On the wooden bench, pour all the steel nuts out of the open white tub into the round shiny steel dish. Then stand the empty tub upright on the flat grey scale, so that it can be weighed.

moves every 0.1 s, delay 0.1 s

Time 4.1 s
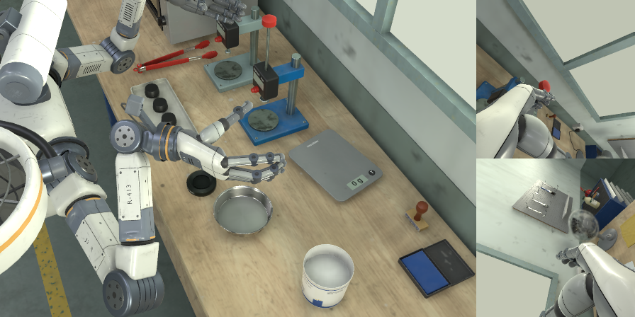C548 R513659406590483539542513410096t515488623i521606624m504606625r487607622l472604602e459711362 L494678526561499421427463443096t515512623i521394624m504394625r487393622l472396602e420733551

hold
Rt500499499i500502499
Rt500492497i500509496m500505498r500503499
Rt499485492i500518490m500514492r500509495l499505497
Rt500480487i500521486m500516489r500516490l499511492
Rt500483487i500517488m500515488r500517488l498518484
Ri500510490m500509492l499514487
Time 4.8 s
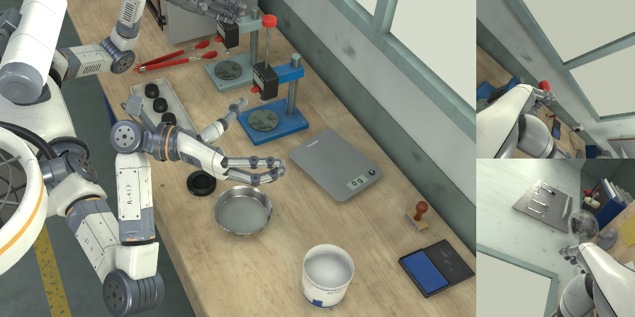C548 R513659406590483539542513410096t515474616i521620617m504618619r487615617l471609599e459711362 L494678526561499421426463443096t515512623i521394624m504394625r487393622l472396602e420733551

Rt500494494i500505494m500508493r500507494
Rt500498497r500506495l499504495
Rr500504496l499503496
R505503500
R513509501501499501500
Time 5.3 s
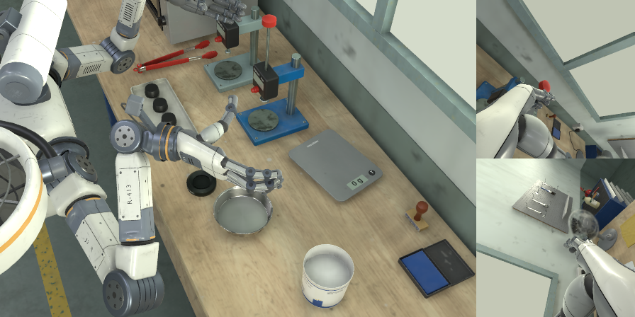C548 R513659406590483539542513410096t515464606i521630607m504630608r487630605l470623586e459711362 L494678526561499421426463444096t515512623i521394624m504394625r487393622l472396602e420733551

R524518502502499502500
R533527502502500503500
R537536501501500504500e501530510
R536543499500501504500e495533508
R534550497499502504500e490534507
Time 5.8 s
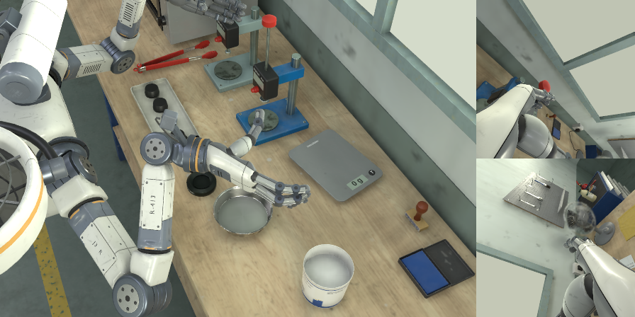C548 R526671406591486540542517411096t515463606i521630607m504630608r487631604l470624585e461723366 L494678526561499421427462443096t515512623i521394624m504394625r487393622l472396602e420733551

R529552496498502504500e486532506
R524556495497502505500e483530505
R519557494495502505500
R514559493494502506500e478533511
R509560493494502506500e475530511
